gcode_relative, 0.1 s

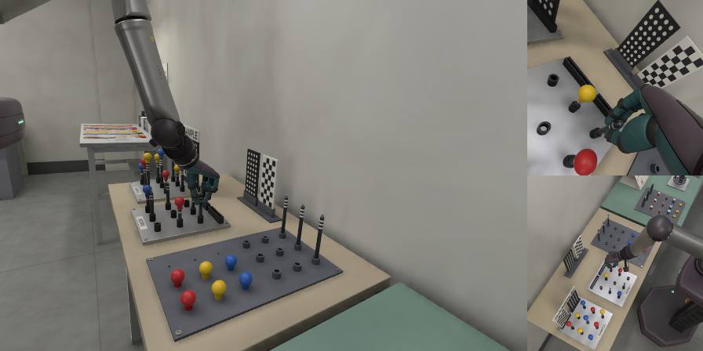R 512 194 909, 0 0 -100, 87 49 0, 3, tips 15 37 124, 24 56 126, 6 55 125, -10 40 63, -21 40 57. Base. Camera 369 -553 1208, 40 87 -27, 91 -40 8

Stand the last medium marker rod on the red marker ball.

G91 G1 X0.0 Y0.0 Z0.0 A0.0 B0.0 C0.0 S0.0
M100 (thumb) -0.6 -1.6 1.2
